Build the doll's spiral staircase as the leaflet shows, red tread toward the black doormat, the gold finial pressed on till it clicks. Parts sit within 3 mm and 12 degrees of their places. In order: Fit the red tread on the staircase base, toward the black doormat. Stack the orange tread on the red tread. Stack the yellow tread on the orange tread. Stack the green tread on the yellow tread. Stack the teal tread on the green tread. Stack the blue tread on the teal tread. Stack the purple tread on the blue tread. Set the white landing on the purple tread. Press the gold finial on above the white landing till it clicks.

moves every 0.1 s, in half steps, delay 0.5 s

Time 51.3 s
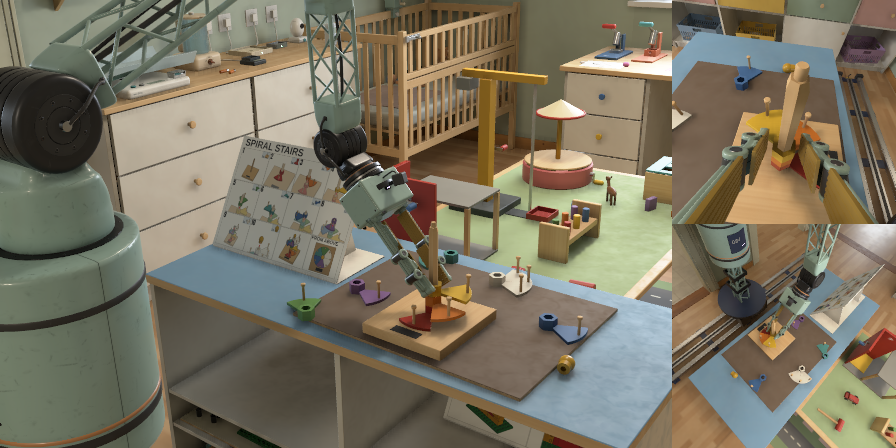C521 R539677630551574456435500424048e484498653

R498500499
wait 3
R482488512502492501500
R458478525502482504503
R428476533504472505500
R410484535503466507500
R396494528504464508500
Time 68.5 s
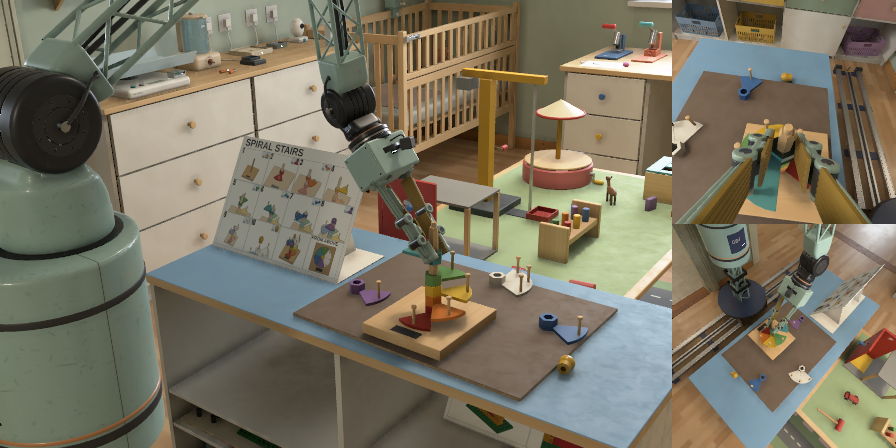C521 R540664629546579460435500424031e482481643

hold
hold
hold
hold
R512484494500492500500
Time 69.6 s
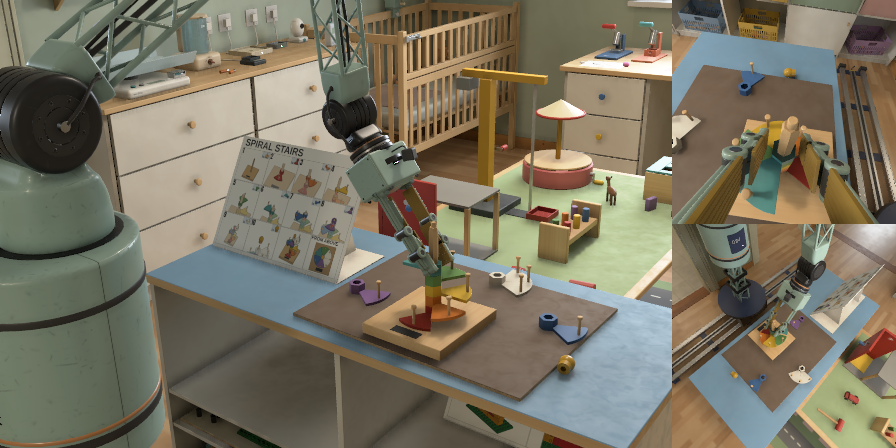C521 R542663628548580463439500421048e484480640

R541472482501462498500
R541476482500462500500
R541480482502462501500
R541484482503462499500
R540486484503462499500
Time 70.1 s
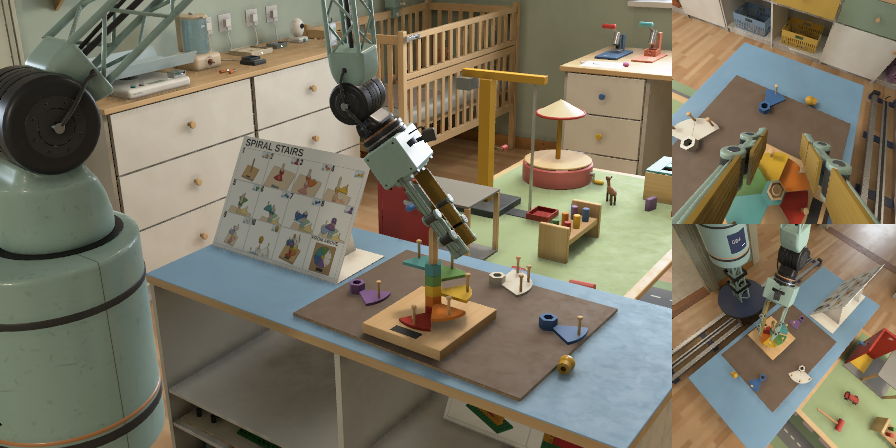C521 R554651622557580481469500405051e489468623

R541490487503462499500
R541494487503464499500
R539498486503464499500
R541502487503464499503
R540506489503464499500
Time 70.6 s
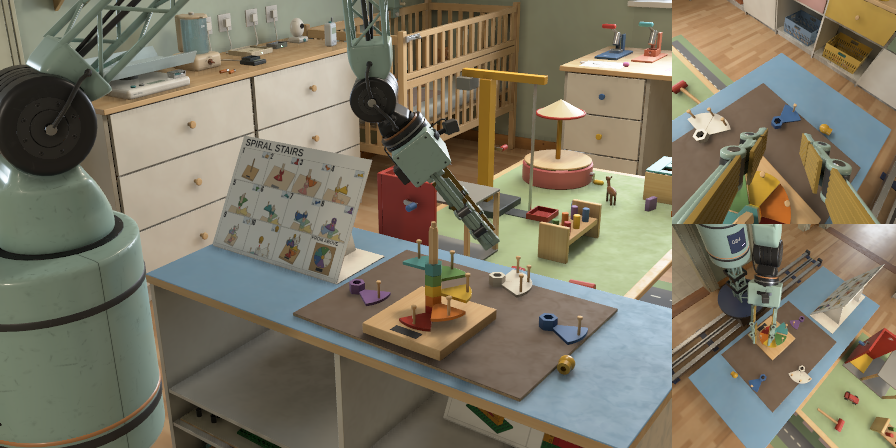C521 R565646617560580501503499400051e496462605

R537510489503464499500
R533514491502464501500
R535516492503464502500
R533520494504466501500
R531522494504466501500
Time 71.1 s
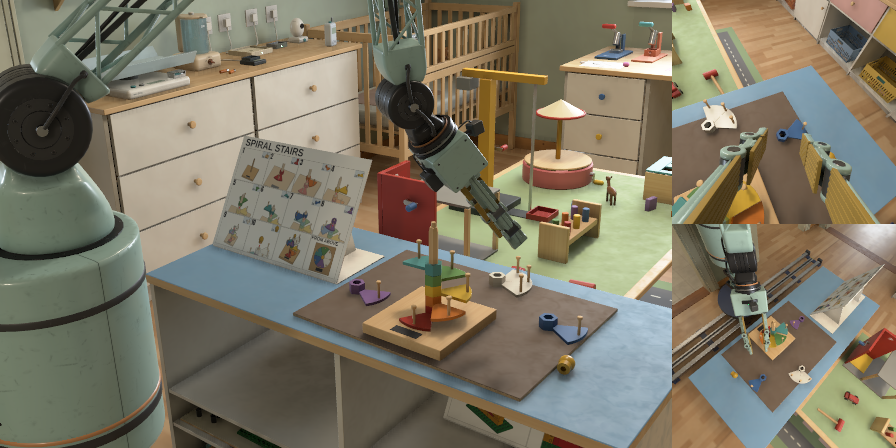C521 R575646614557580520534499406053e505463588

R528526498503466499500
R529528496503468499500
R527530497503468499500
R524532497502468501500
R524534500502468501500
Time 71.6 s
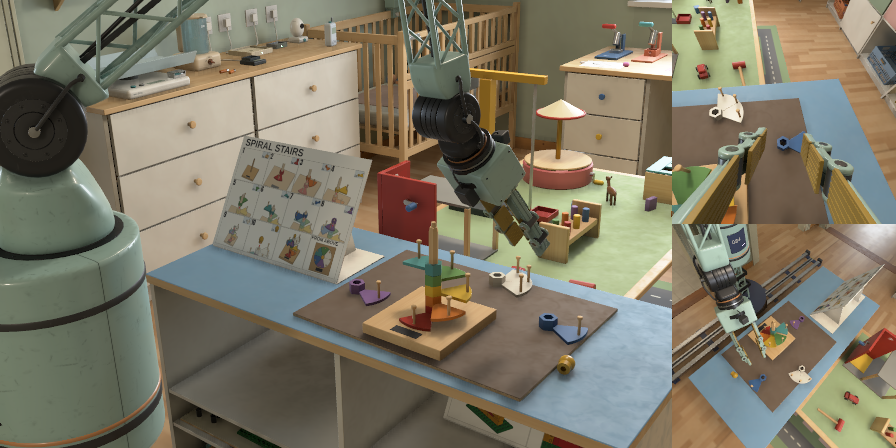C521 R584650613547580536562499421054e514468574

R523536502503468499500
R522536500503468499500
R520540502503466499500
R520542502502464501500
R519544504502462501500
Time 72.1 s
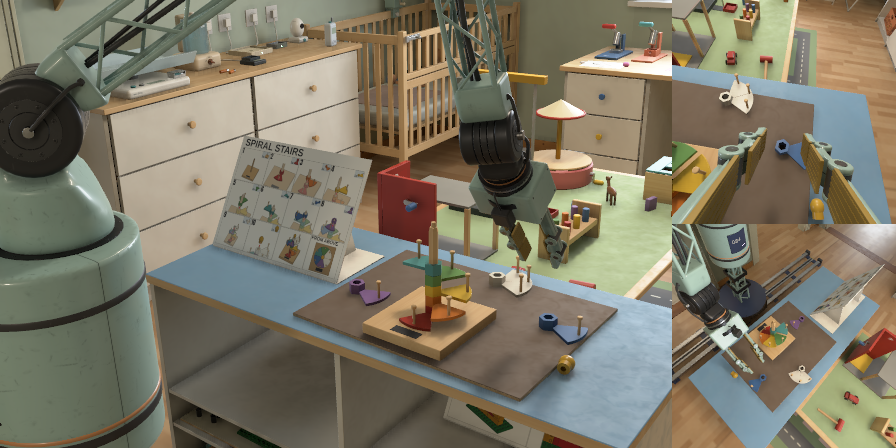C521 R591659612533581549583499445054e524478565

R518544503501462498500
R515544503501462498500
R512542504501462498500
R512538504501462498500
R510534502501462498500
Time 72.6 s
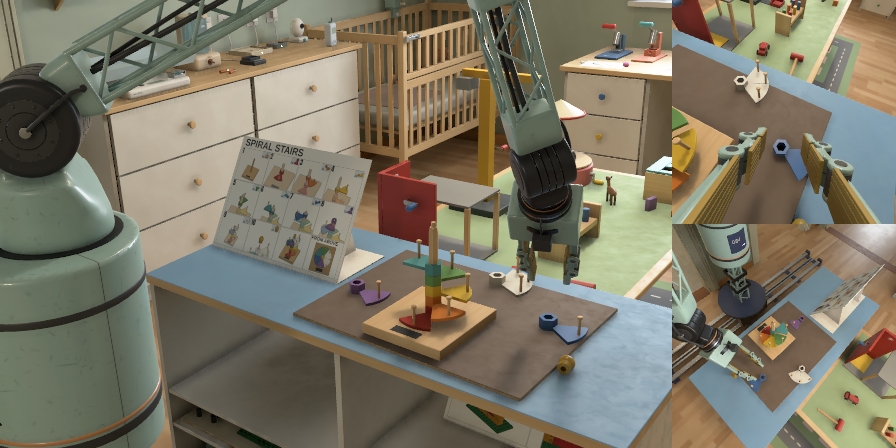C521 R596670613515581557597500475054e533493558

R509528501500462500500
R504520501500468500500
R503514499500476500500
R502506501501488498500
hold
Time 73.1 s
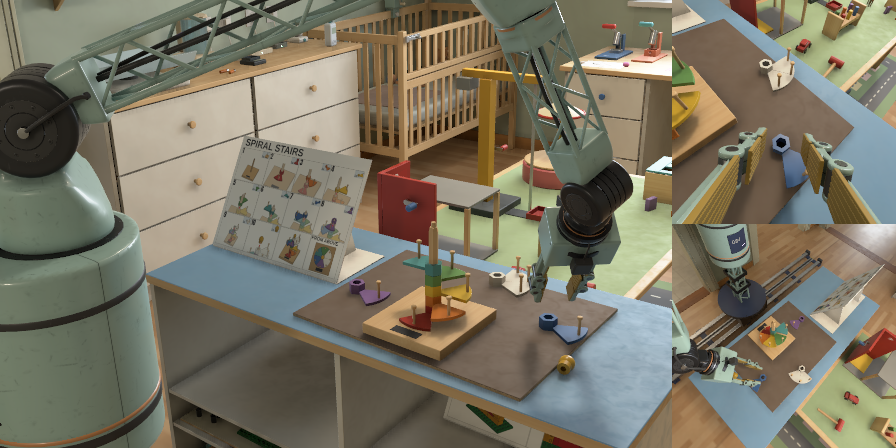C521 R599680613495581559600500507054e541511557

hold
hold
R496520512
R493542524
R493556531
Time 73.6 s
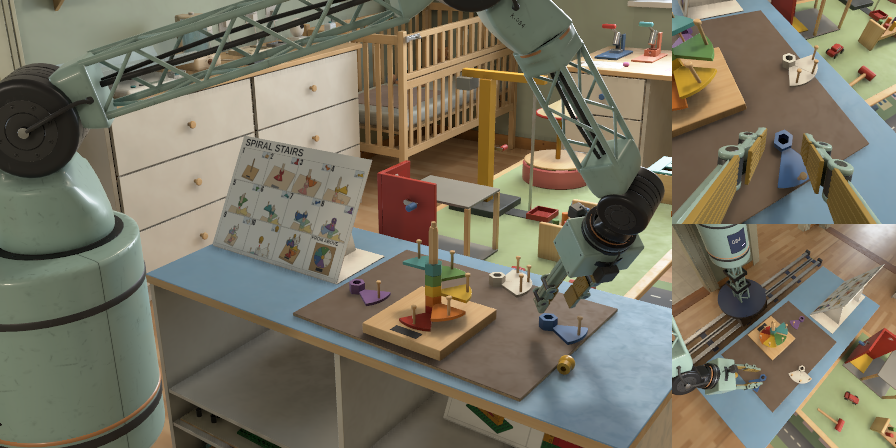C521 R600683614484580557597500526054e543520557

R493550527
R496534519
R496522512
hold
R500502500
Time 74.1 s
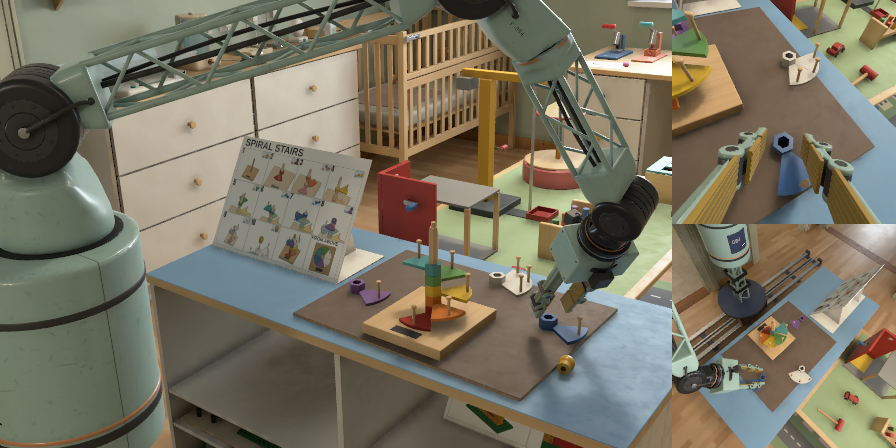C521 R598691618484580557597501526054e544525560

R500500500
R500500500500500500460
R500500500500500500460
R500500500500500500460
R500500500500500500460
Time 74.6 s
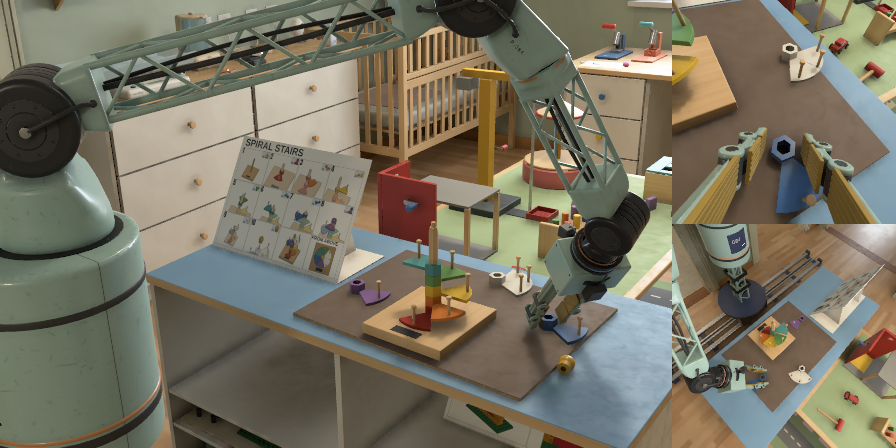C521 R598695620485580558597500525054e545529562

R500500500500500500460
hold
hold
hold
R490484500500506500500
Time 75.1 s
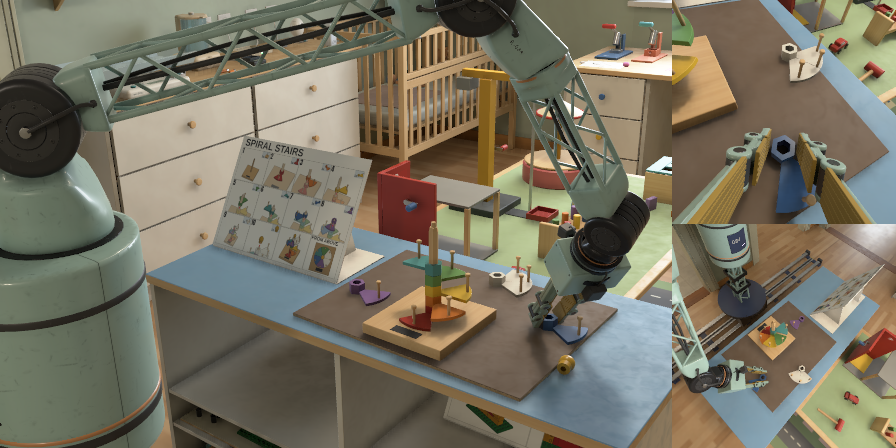C521 R598695621485580558597500525032e545529562

R479464502500512500500
R468438504498524499500
R458426508499532502500
R454424507499534502500
R458428505501534503500
R463438504499534504500
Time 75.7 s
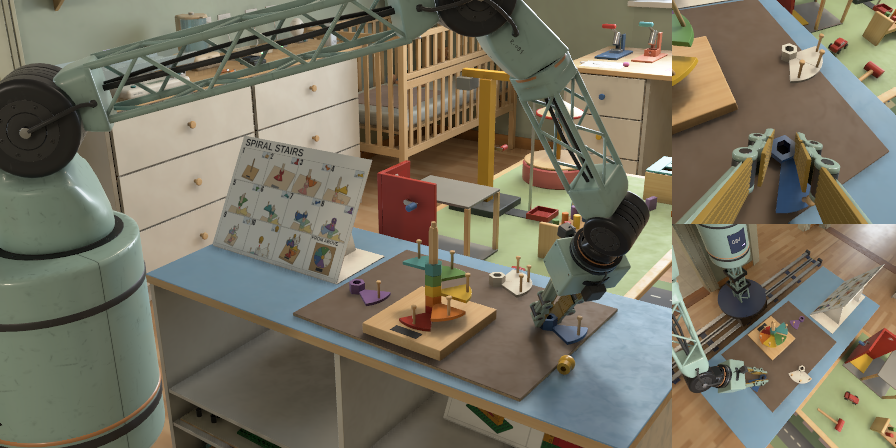C521 R597693621486580558597500523031e544524562

R466442503499534504500
R469448506501532503500
R471454504501532503500
R474458502499532502500
R474458502500530500500
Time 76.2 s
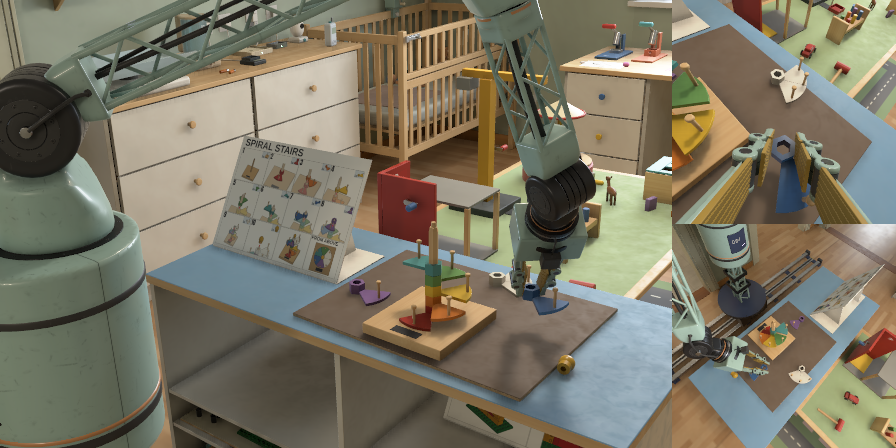C521 R586675621506580559600499491031e534496564

R474458502500530500500
R476460500499532502500
R476460500499532502500
R476462500499532502500
R476462500497532501500
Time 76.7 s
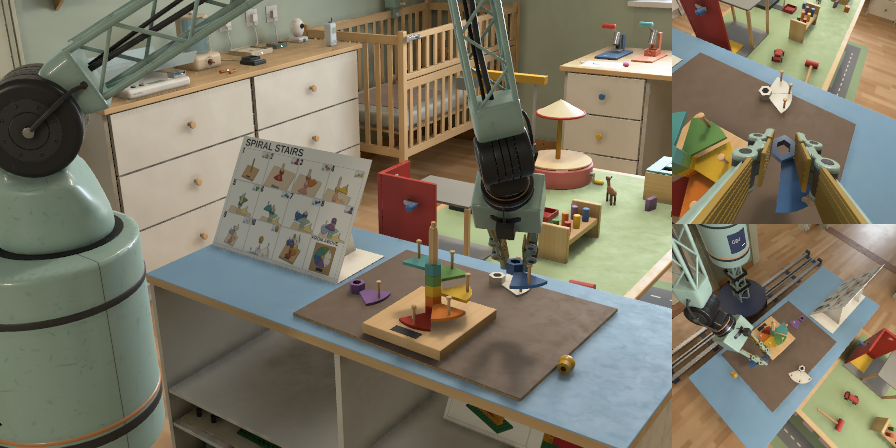C521 R579662622523580555592500461031e524480569

R477464501497534501500
R476466500497534501500
R476466500498536499500
R477468501498536499500
R479468502498536499500
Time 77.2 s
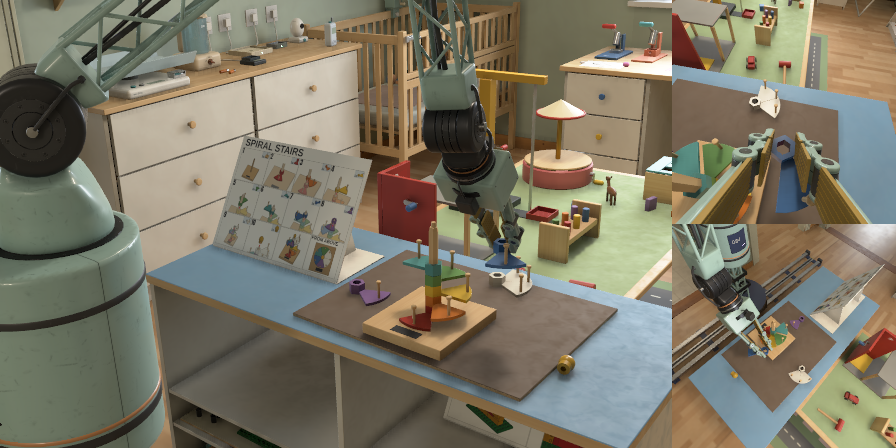C521 R571650622539580545575501434031e513467576

R480472501497536501500
R480474501497536501500
R479478502497536501500
R479480502496536499500
R481482504496536499500
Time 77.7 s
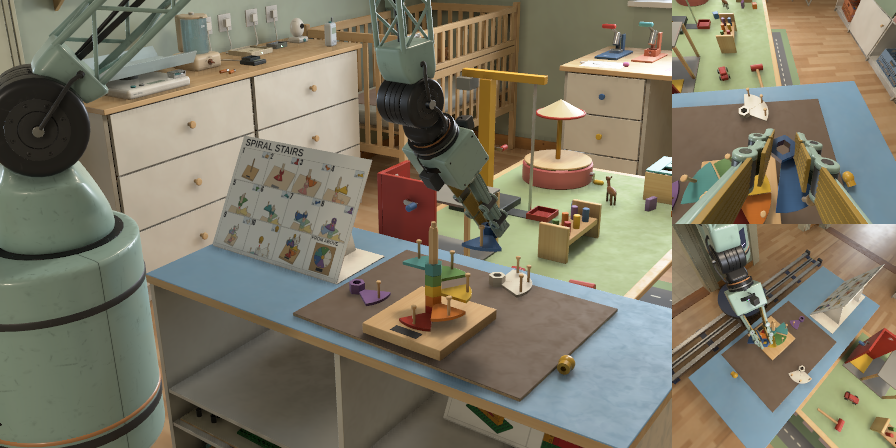C521 R566642621550580533553501415031e501457586

R481484504497536498500
R482488505498534499500
R482490505497534501500
R482492505497534501500
R483494507497532501500
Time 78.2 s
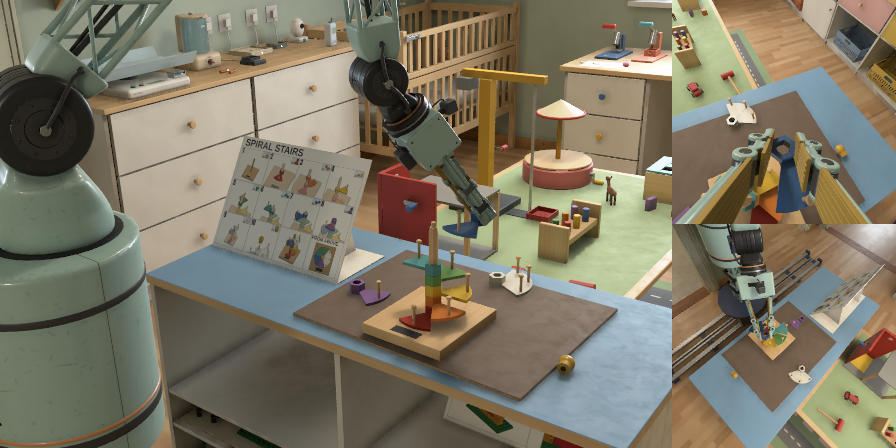C521 R559635621558581513521501402031e489451598

R482496509498532499500
R480498508498532499500
R479500510498534499500
R478502511497534501500
R475504515497536501500
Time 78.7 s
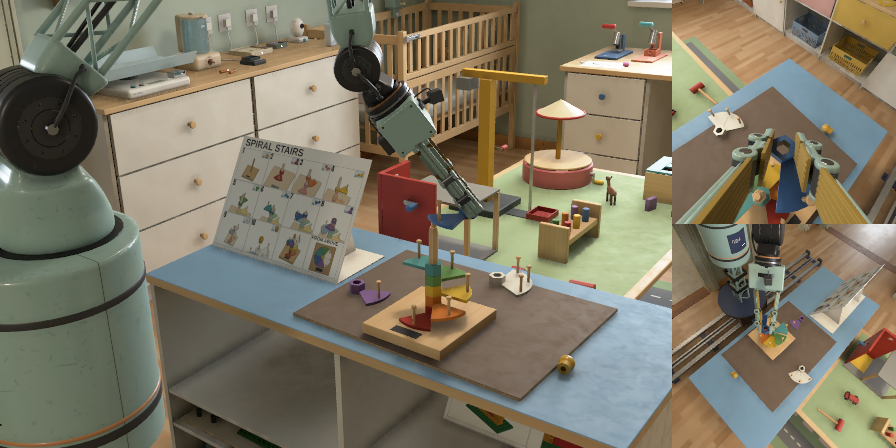C521 R555633622559581497494501400031e481450608

R474508516497536501500
R470510518497536501500
R469512520498536499500
R469510520500532500500
R476510517499524502500
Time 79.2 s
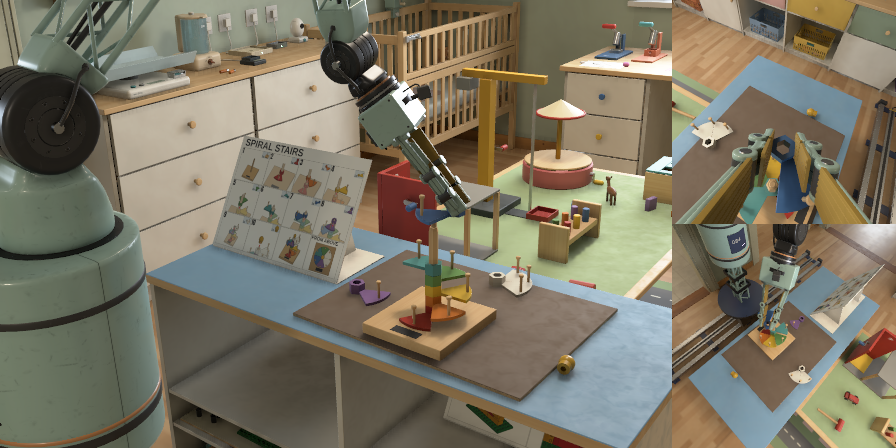C521 R549632624556581480465501406031e475452618

R487506508499514502500
hold
hold
hold
hold
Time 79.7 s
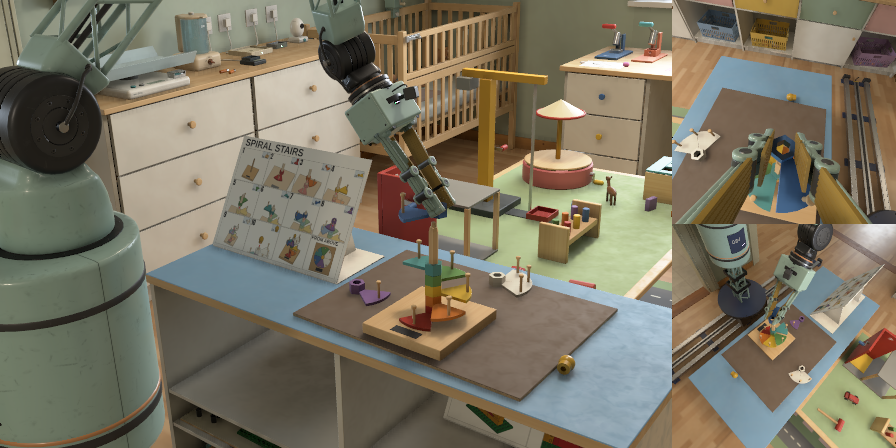C521 R540635628547580463438500421031e471457629

hold
R500512500
R501524498
R503530499
R500526500
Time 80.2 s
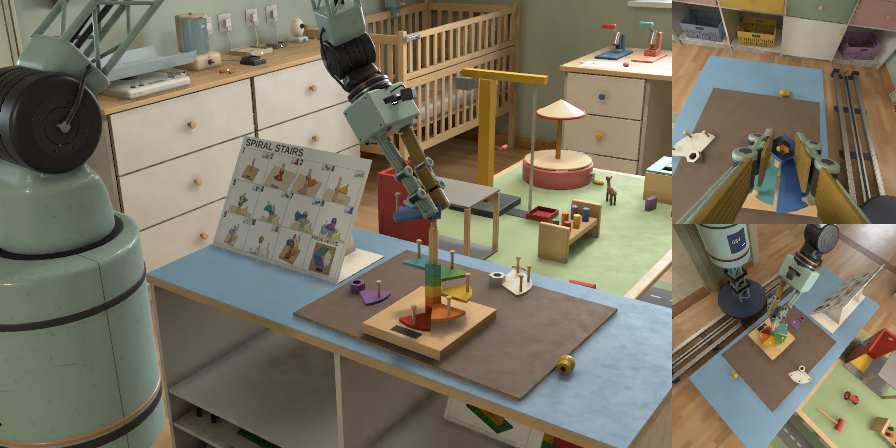C521 R540635629545580461435500424031e471458629

R499524502
R500526500
R500544500502500501500
R500562500
R500570500
R500566500
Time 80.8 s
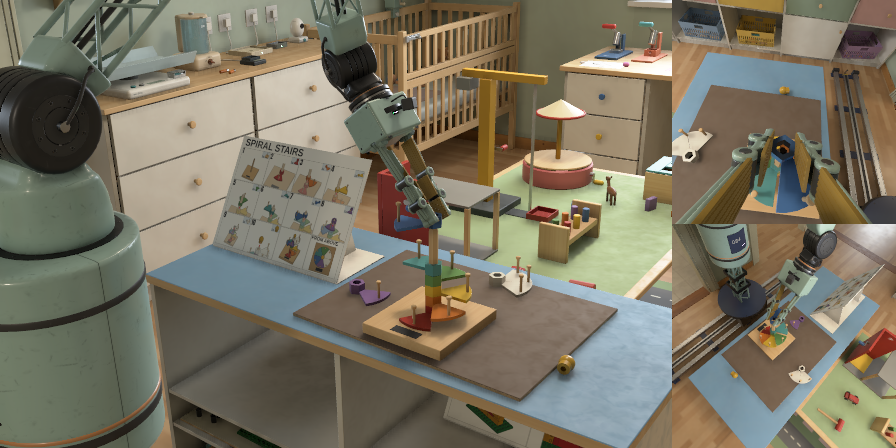C521 R540641629545580461435499424031e474463633

R499546502
R499526502503498499517
hold
hold
hold
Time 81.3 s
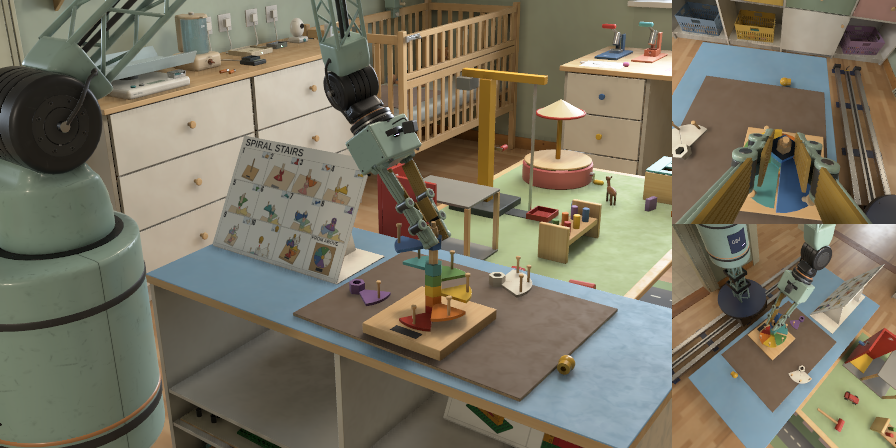C521 R540655629544580460434499425031e481475639

hold
hold
R493482503500492500500
R485464507500482500500
R478448511500472500500
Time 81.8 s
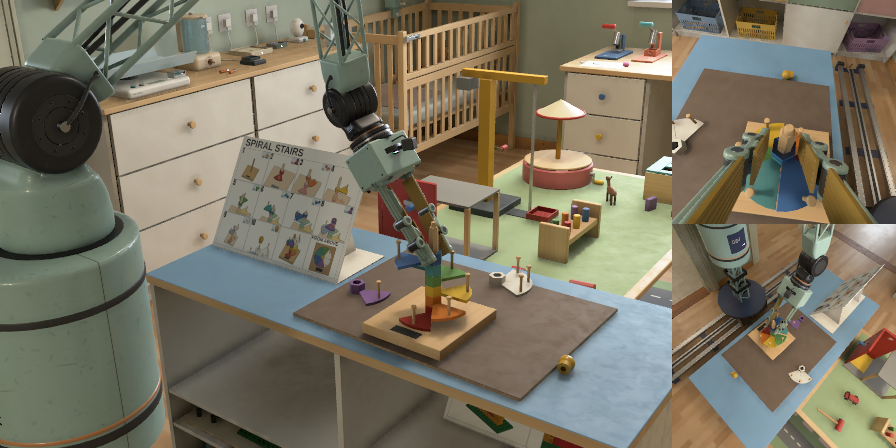C521 R540660629545581462435500424048e482477640

R475448515501464503503
R470450516501462503500
R467452516502462501504
R464460521502462501500
R460468523499462502500
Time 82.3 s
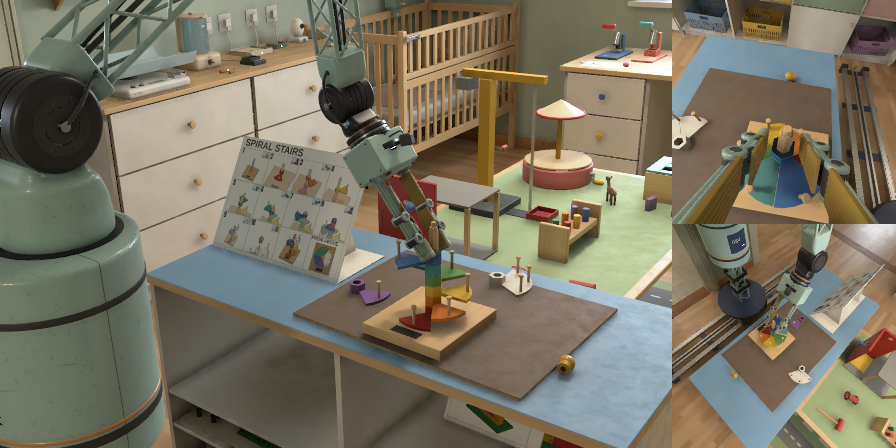C521 R538655630548581466442500419048e477470638

R456480528499462502500
R454492531501462503500
R452506530501462503500
R450520533501462503500
R449536538501460503500
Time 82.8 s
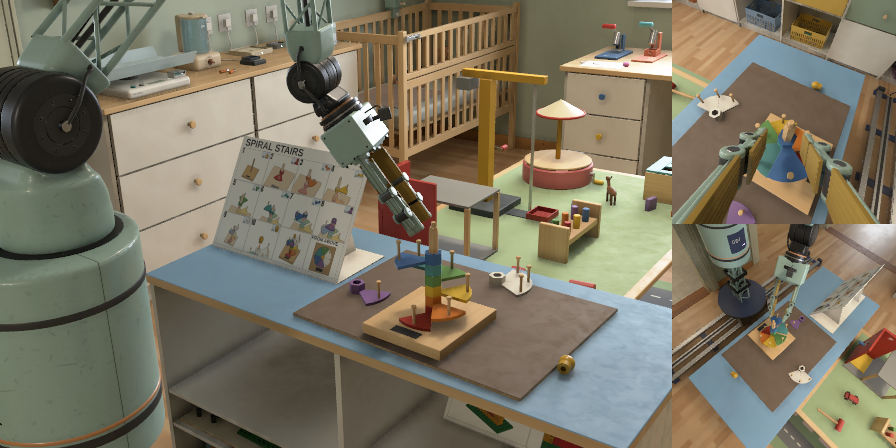C521 R528642635557581487477500403052e467457632

R450548541501460503500
R452562542502460504500
R452574545502460504500
R455584547502460504500
R457590551502460504500
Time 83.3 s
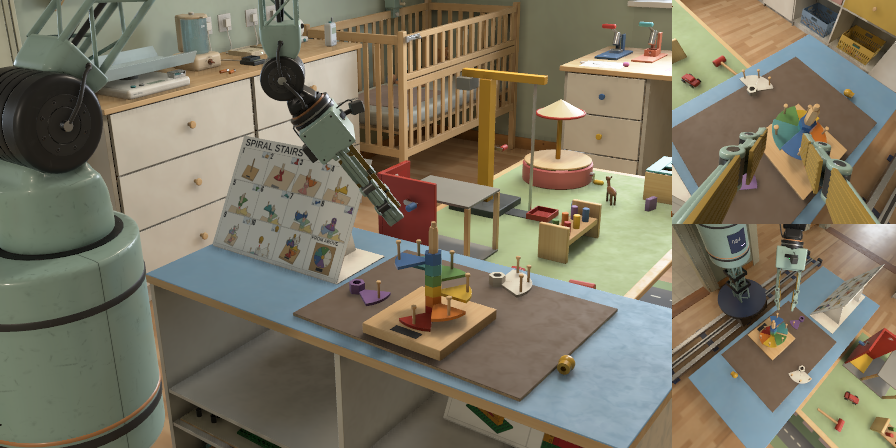C521 R515644644557582506513499401052e464457635

R462594551502460504500
R469592549502460504500
R478578543503466502500
R487558532503474502500
R495532518502484504500
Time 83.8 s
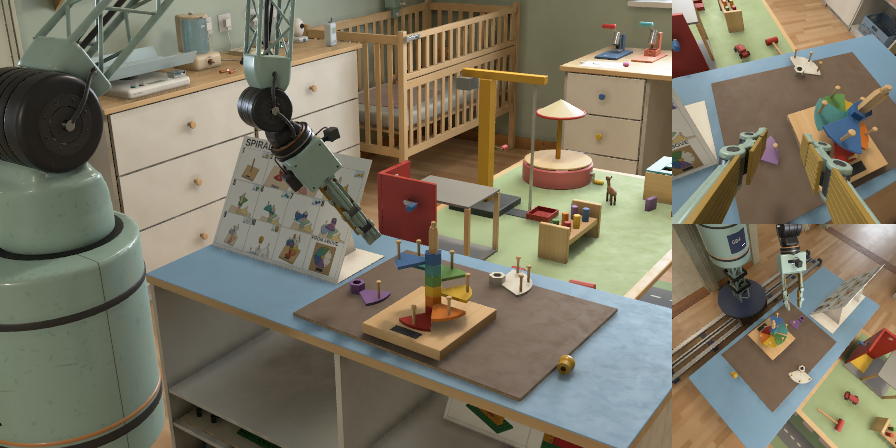C521 R502663656550583524546498411052e470477649

R501512506
hold
hold
hold
hold
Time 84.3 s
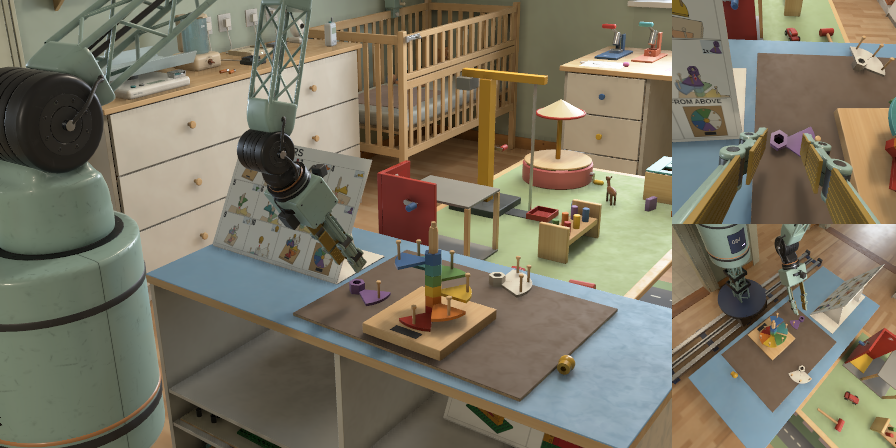C521 R496680665542583536566498425052e477495657

hold
R502500501
hold
hold
hold
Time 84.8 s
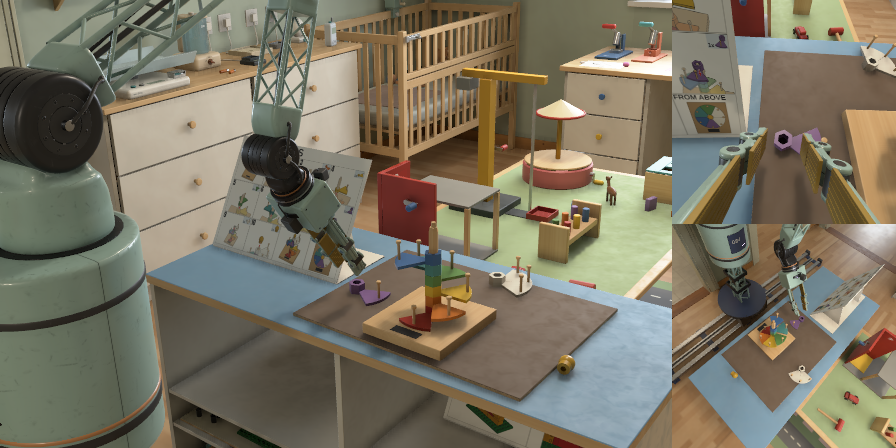C521 R496681665541584537567500426052e479495655

R510522507
R519544515
R522556520
R519548518
R514534512
R508522506
R503508502
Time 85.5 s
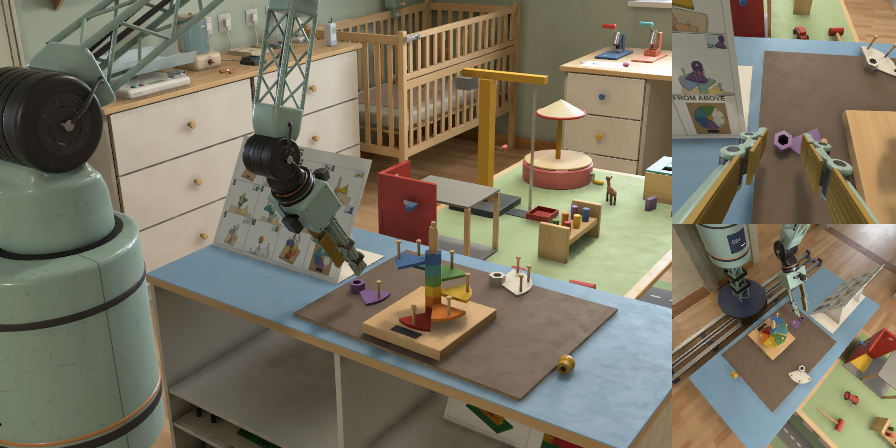C521 R498685667541584537567500426052e480499657

hold
hold
R500500500500498500460
R500500500500498500460
R500500500500500500460
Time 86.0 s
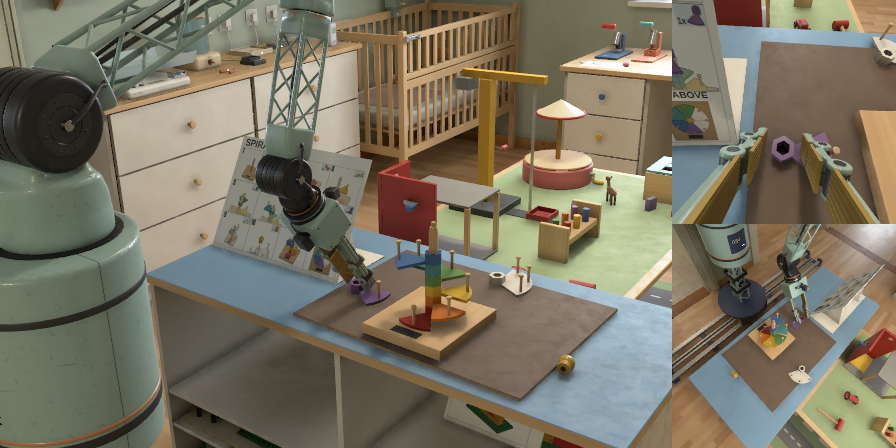C521 R502693670541584537567500426052e483507658

R500500500500500500460
R500500500500500500490
R500500500500500500490
R500500500500500500490
hold
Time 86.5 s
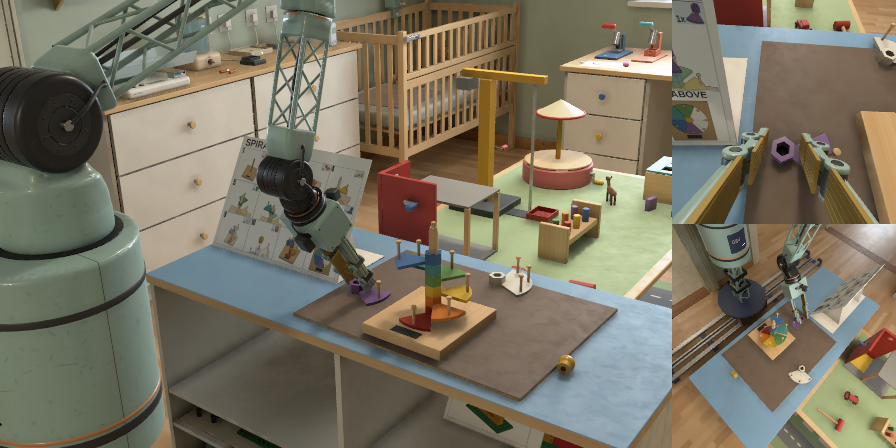C521 R502694670540584537568500427035e483508658

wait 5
R497500501
hold
hold
hold
R501480498500504500500
R501456496500510500500
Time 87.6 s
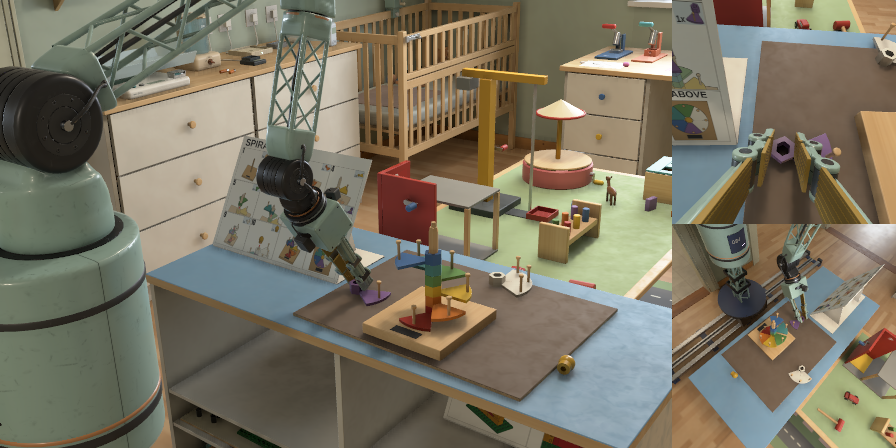C521 R502694670540584537568500427031e483508658

R500428490500522500500
R502416487498532499500
R504414483498536499500
R505420482497538498500
R509426480497540498500
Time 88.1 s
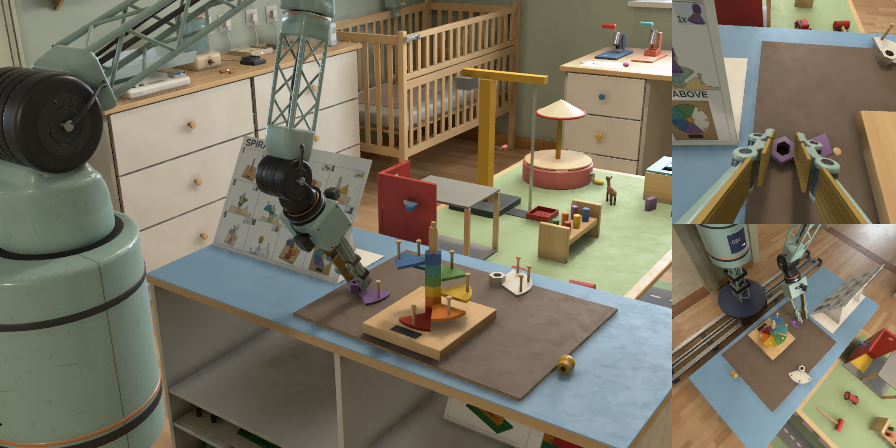C521 R501691670541583537567500425031e481503658

R509426477497540498500
R512426472497540498500
R516428470497540498500
R520430468496540499500
R522432464496538499500
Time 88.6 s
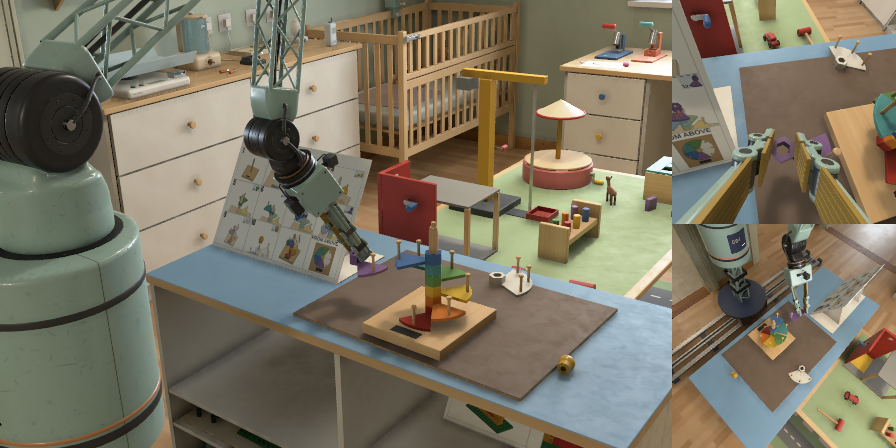C521 R503668665550583523540501408031e467480654

R526436462498538499500
R529442462498538499500
R532450457498538499500
R535454456497536498500
R544458455497536498500
